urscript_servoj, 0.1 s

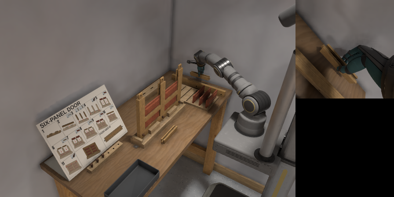R joints 22 66 -29 47 -4 46 56, 542 -414 81, 0 0 -100, 12 -99 0, 18, tips 14 24 105, 18 54 105, 4 53 105. Torso joints 589. Base. Camera -109 1132 979, 49 -67 -56, -81 -59 0
servoj([0.3857, 1.1587, -0.5079, 0.8211, -0.0648, 0.8022, 0.9854])
rq_move(199)
set_thumb([0.014, 0.024, 0.105])
set_index([0.018, 0.054, 0.105])
set_middle([0.004, 0.053, 0.105])
set_torso([0.589])
set_base([0.000, 0.000, 0.0000])

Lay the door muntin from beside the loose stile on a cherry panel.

servoj([0.2708, 1.0312, -0.5182, 0.9760, -0.0896, 0.7820, 0.9850])
rq_move(248)
set_thumb([0.014, 0.034, 0.103])
set_index([0.017, 0.049, 0.104])
set_middle([0.004, 0.048, 0.104])
